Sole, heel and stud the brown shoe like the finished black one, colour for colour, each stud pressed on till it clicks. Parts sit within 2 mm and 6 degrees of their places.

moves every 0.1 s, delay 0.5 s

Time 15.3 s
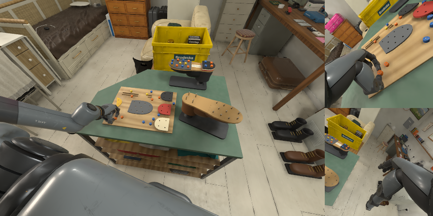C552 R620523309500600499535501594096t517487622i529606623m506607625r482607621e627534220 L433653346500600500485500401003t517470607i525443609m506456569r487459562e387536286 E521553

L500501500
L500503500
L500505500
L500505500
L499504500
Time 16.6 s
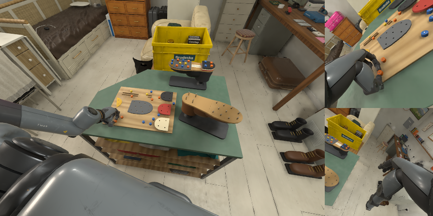C552 R620523309500600499535501594096t517487622i529606623m506607625r482607621e627534220 L433656345500600499486499401003t517470607i525444609m506456569r487459562e386538286 E521553

Lt500499500i500501500
Lt500501500i500499500
hold
Lt500502500i500498500
Lt500503500i500497500
Lt500506501i501493500m500500501
Lt500510501i501485500m500500503r500501503
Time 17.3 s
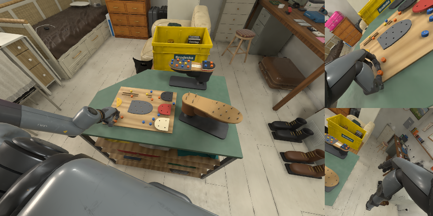C552 R620523309500600499535501594096t517487622i529606623m506607625r482607621e627534220 L433656345500600499486499401004t516470607i525443609m506456569r487459562e386538286 E521553

Lt501513501i502480500m500500504r500501504
Lt501513501i501488500m500500504
Lt501510500r500500502
Lt501507500
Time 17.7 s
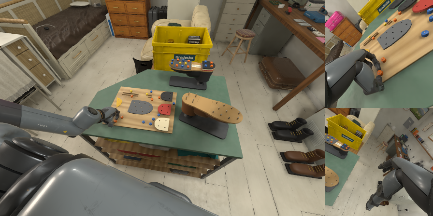C552 R620523309500600499535501594096t517487622i529606623m506607625r482607621e627534220 L433656345500600499486499401009t516473607i525440609m506456569r487459562e386538286 E521553

Lt500500499m500500501r500500501
Lt500494499i500503500m500500499r500500499
Lt500492499i500504500m500500497r500500497
Lt500494499
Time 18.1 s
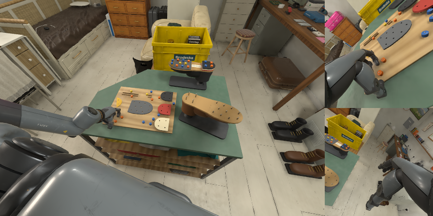C552 R620523309500600499535501594096t517487622i529606623m506607625r482607621e627534220 L433656345500600499486499401032t517488609i527423609m506456574r487460566e386538286 E521553

Lm500500497r500500497
Lt500495499i500502500m500500497r500500497e498502497
Lm500500497
Li500501500m500500497r500499498e497504495
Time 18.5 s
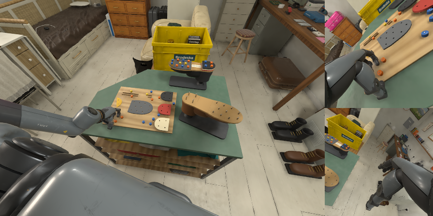C552 R620523309500600499535501594096t517487622i529606623m506607625r482607621e627534220 L433656345500600499486499401028t518486608i527425608m506456573r487460565e386538286 E521553

Lt500498499i500498500m500500499
Lt500502500i501496501m500500506r500500506e497505494
Lr500500506
Lr500500505e496507492
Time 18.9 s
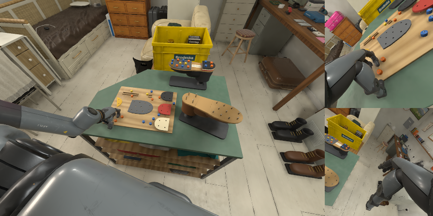C552 R620523309500600499535501594096t517487622i529606623m506607625r482607621e627534220 L433656345500600499486499401024t517483608i526428608m506456569r487460561e386539285 E521553

Lm500500502r500500502e494509489
L499498499i500499500
L499489501501500500500
L501480506501504500500
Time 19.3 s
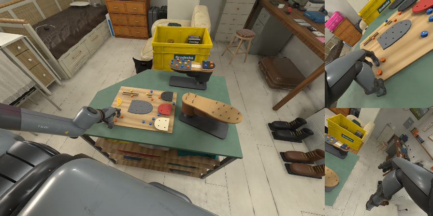C552 R620523309500600499535501594096t517487622i529606623m506607625r482607621e627534220 L433656345500600499486499401025t518482607i527425609m506456573r487460565e385540283 E521553

L502478515500514500500
L502481523500521499500
L498489522499519500500
L497498515498514501500
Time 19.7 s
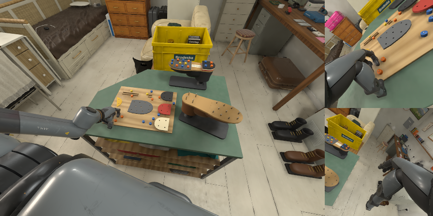C552 R620523309500600499535501594096t517487622i529606623m506607625r482607621e628534220 L433654345500600500486500401026t518483608i527424609m506456575r487460567e385539282 E521553

L497499513499512500500
L498497513501512500500
L497497513501512500500
L500497522500518500500
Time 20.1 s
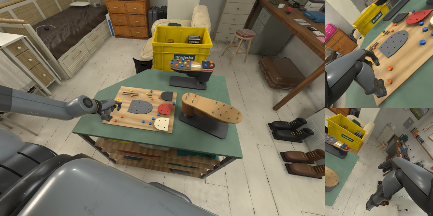C552 R620523309500600499535501594096t517487622i529606623m506607625r482607621e627534220 L433646353500600500462500407026t518483608i527424609m506456575r487460567e388531286 E521553

L498499529500526500500
L499501532500529499500
L500503530499528499500
L501503527500524500500
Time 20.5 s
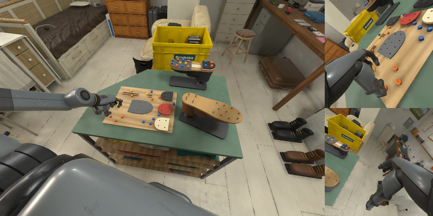C552 R620523309500600499535501594096t517487622i529606623m506607625r482607621e627534220 L432645359500600500445500416026t518483608i527424609m506456575r487460567e384542281 E521553

L501504524500520501500
L500506519500514500500
L500508514500508500500
L500506508
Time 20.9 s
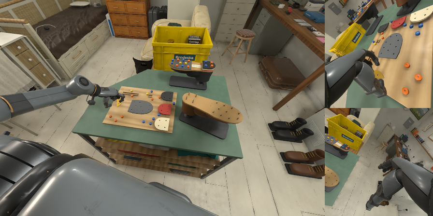C552 R620523309500600499535501594096t517487622i529606623m506607625r482607621e628534220 L432646372501600500416500445026t518483608i527424609m506456575r487460567e386565285 E521553

hold
hold
hold
hold
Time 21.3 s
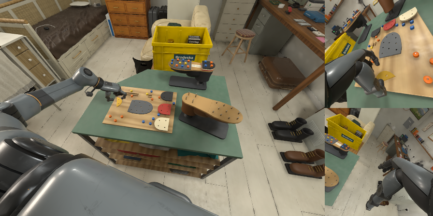C552 R620523309500600499535501594096t517487622i529606623m506607625r482607621e627534220 L432649381501600500406500466026t518483608i527424609m506456575r487460567e393575295 E521553

L499500501
hold
L499500500
hold
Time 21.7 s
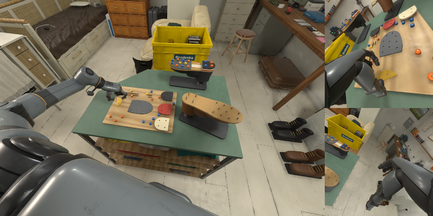C552 R620523309500600499535501594096t517487622i529606623m506607625r482607621e627534220 L432649381500600500406500466026t518483608i527424609m506456575r487460567e394575296 E521553

hold
hold
L501501500500501500500
L503503501
L503504502500501500500
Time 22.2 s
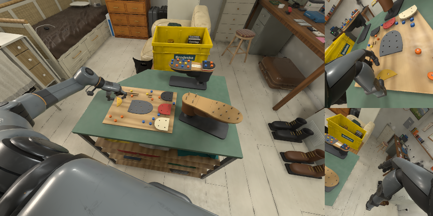C552 R620523309500600499535501594096t517487622i529606623m506607625r482607621e627534220 L431649382500600500406500466026t518483608i527424609m506456575r487460567e394575296 E521553

L501505501
L500506500
L500506500
L500505500
L500505500
L500506500
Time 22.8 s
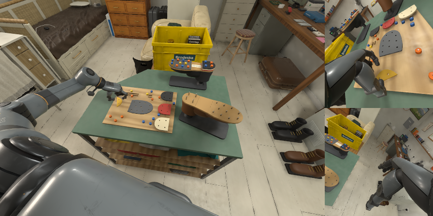C552 R620523309500600499535501594096t517487622i529606623m506607625r482607621e627534220 L432651382500600500406500467026t518483608i527424609m506456575r487460567e395576297 E521553

L500506500
L500505500
L500505500
L500505500
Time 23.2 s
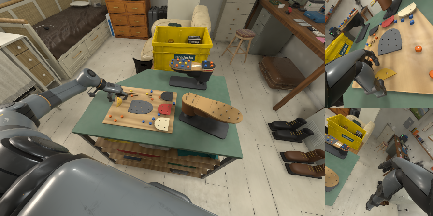C552 R620523309500600499535501594096t517487622i529606623m506607625r482607621e627534220 L432653382500600500406500467026t518483608i527424609m506456575r487460567e396578297 E521553

L500500500
hold
hold
hold
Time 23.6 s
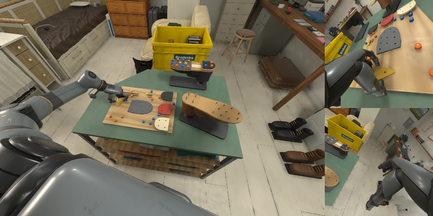C552 R620523309500600499535501594096t517487622i529606623m506607625r482607621e627534220 L432656382500600500406500467026t518483608i527424609m506456575r487460567e397579297 E521553

hold
hold
Lt500499500i500501500
Lt500495500i500505500
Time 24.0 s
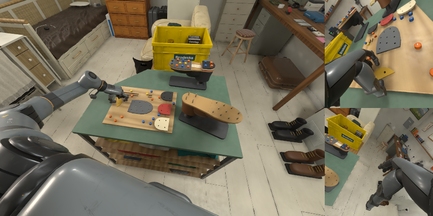C552 R620523309500600499535501594096t517487622i529606623m506607625r482607621e627534220 L432656382500600500406500467026t518483607i527424609m506456575r487460567e397579297 E521553

hold
Li500505500
Lt500498500i500505500
Lt500498500i500505500
Li500505500
Lt500497500i500505500
Lt500501500i500501500
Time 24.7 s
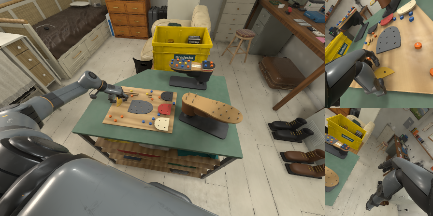C552 R620523309500600499535501594096t517487622i529606623m506607625r482607621e627534220 L432656382500600500406500467020t518479607i526428609m506456575r487460567e397579297 E521553

Lt500498499i500502499m500500499r500500499
Lt500497499m500500497r500500497
L500501500t500495499i500504499
Lm500500497r500500497
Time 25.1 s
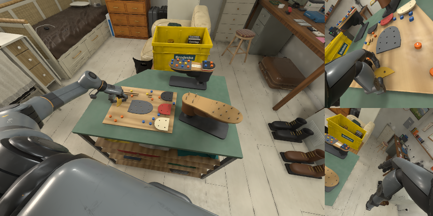C552 R620523309500600499535501594096t517487622i529606623m506607625r482607621e627534220 L432656382500600500406500467016t517477608i526434609m506456575r487460567e397579297 E521553

L500502500m500500497r500500497
Lm500500497r500500497
hold
Lm500500497r500500497
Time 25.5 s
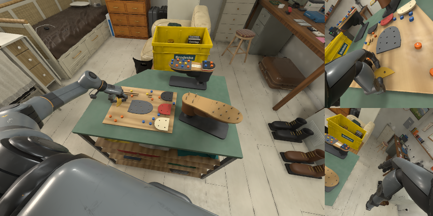C552 R620523309500600499535501594096t517487622i529606623m506607625r482607621e627534220 L432656382500600500406500467015t517476608i526433609m506456572r487460564e397579297 E521553

hold
hold
L500500500m500499498r500499499
Le498490504
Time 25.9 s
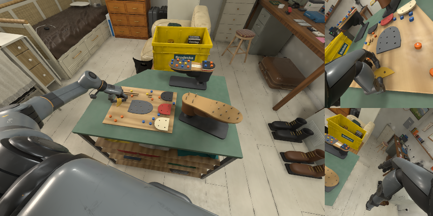C552 R620523309500600499535501594096t517487622i529606623m506607625r482607621e627534220 L432656382500600500406500467015t517476608i526433609m506456569r487460561e397579298 E521553

Le497483507
Le498483508
Le499484508
L500500501e500483507
Le501483508
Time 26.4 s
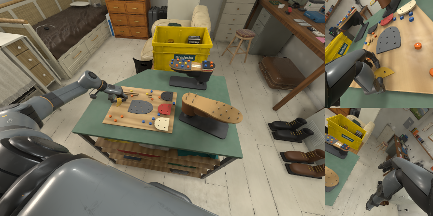C552 R620523309500600499535501594096t517487622i529606623m506607625r482607621e627534220 L432656382500600500406500467015t517476608i526434609m506455566r487459558e396577298 E521553

Le501484507
Le502485508
Le502487506
Le503487507
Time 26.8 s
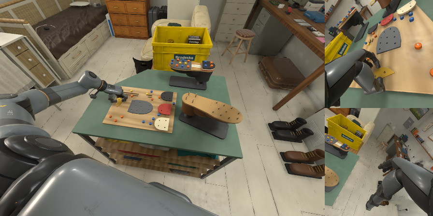C552 R620523309500600499535501594096t517487622i529606623m506607625r482607621e627534220 L432656382500600500406500467015t517476608i526434609m506455565r487459558e396570301 E521553

Le503487506
Le504486507
Le505486508
Le505488507
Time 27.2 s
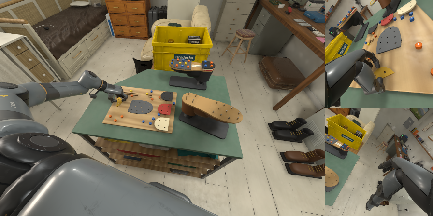C552 R620523309500600499535501594096t517487622i529606623m506607625r482607621e627534220 L432656382500600500406500467015t517476608i526434609m506455565r487459558e396563304 E521553

L500498499e504488506
L501489498e499487499
L502481496501497500500
L505481490500491500500
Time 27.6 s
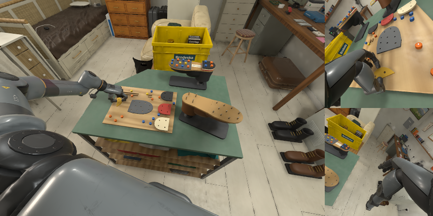C552 R620523309500600499535501594096t517487622i529606623m506607625r482607621e627534220 L432656382500600500406500467015t517476608i526434609m506455565r487459558e398557308 E521553

L509485484500485500500t502497499r500499500
L511489482500483500500
L511493482500482500500
L511496483500482499500
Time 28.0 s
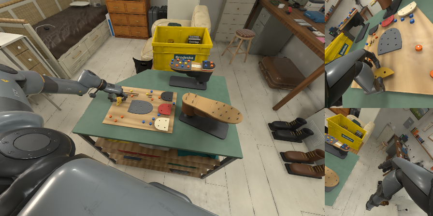C552 R620523309500600499535501594096t517487622i529606623m506607625r482607621e627534220 L433652381500600500406500465015t517476608i526434610m506455565r487459558e398551307 E521553

L510498483500482499500
L509499483500482500500
L510499483500482500500
L510499484500482500500
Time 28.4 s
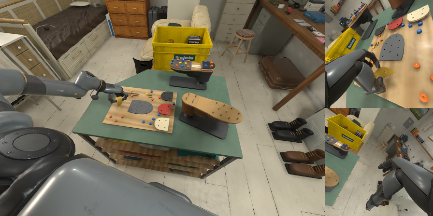C552 R620523309500600499535501594096t517487622i529606623m506607625r482607621e627534220 L437647374500600500418500443015t518476608i526434609m506455565r487458558e392543299 E521553

L509500484500482500500
L509501484500482500500
L510501484500482500500
L510502484500482500500
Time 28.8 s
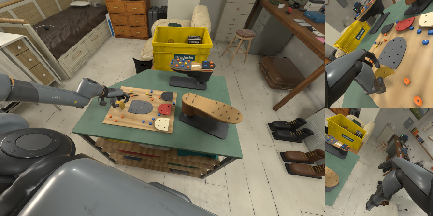C552 R620523309500600499535501594096t517487622i529606623m506607625r482607621e627534220 L442646367500600500437500422015t518476608i526434609m506455565r487458558e390539294 E521553

L509503484500482500500
L510503484500482500500
L510504483500482500500
L510506482500482501500
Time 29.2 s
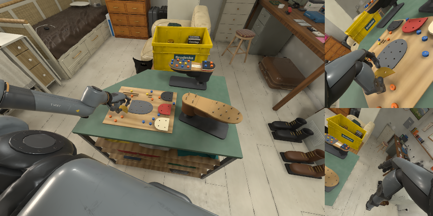C552 R620523309500600499535501594096t517487622i529606623m506607625r482607621e627534220 L446646360500600500462500408015t518476608i526434609m506455565r487458558e389538291 E521553

L510507483500483501500
L509508485500485500500
L508509487500488500500
L506512490500492500500
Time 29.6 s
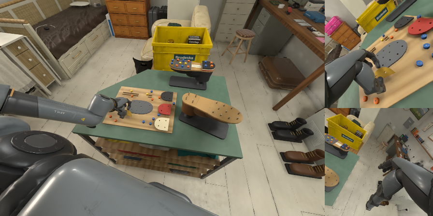C552 R620523309500600499535501594096t517487622i529606623m506607625r482607621e627534220 L451648351501600500492500400015t518476608i526434609m506455565r487458558e389540292 E521553

L504512493500496500500
L502507497
hold
hold
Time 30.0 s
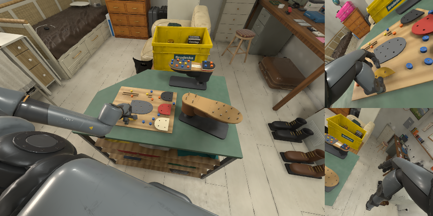C552 R620523309500600499535501594096t517487622i529606623m506607625r482607621e627534220 L454651345500600500512500401015t518476608i526434609m506455565r487458558e390547296 E521553

hold
L500501500
L500503500
L500504499
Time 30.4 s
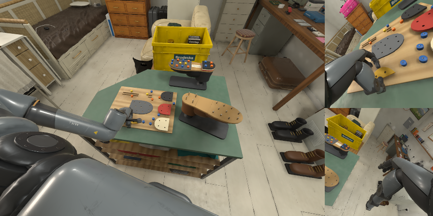C552 R620523309500600499535501594096t517487622i529606623m506607625r482607621e627534220 L455654344500600500516500401015t518476608i526434609m506455565r487458558e391551298 E521553

L500504499
L500504500
L500500500
hold
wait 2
